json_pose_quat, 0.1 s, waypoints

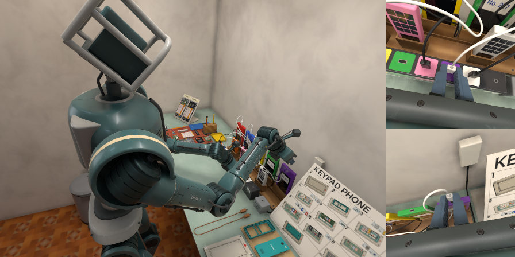R 674 -69 1038, 70 -1 -71, 0 -100 0, 11. L 554 86 884, 71 0 -70, 1 -100 1, 15. Base. Camera 53 -586 1584, 29 81 -51, 95 -32 3
{"right": {"position": [0.674, -0.069, 1.038], "rotation": [0.003, 0.925, -0.001, 0.380], "gripper": 0.011}, "left": {"position": [0.554, 0.086, 0.884], "rotation": [0.002, 0.923, 0.006, 0.385], "gripper": 0.015}, "base": [0.000, 0.000, 0.000]}

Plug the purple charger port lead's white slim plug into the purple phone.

{"right": {"position": [0.674, -0.068, 1.037], "rotation": [0.003, 0.926, 0.002, 0.377], "gripper": 0.000}, "left": {"position": [0.547, 0.088, 0.863], "rotation": [-0.005, 0.934, 0.009, 0.357], "gripper": 0.000}}
